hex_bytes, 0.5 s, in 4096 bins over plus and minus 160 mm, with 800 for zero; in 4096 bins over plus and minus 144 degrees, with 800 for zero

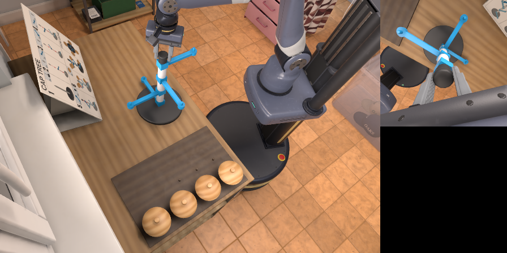R 3 702 659, -1 100 -1, -99 -1 11, 34. Base. Camera 1005, 12 87 48, 99 -13 0

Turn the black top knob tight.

7FB8008047F77FAAE6CBC800800800
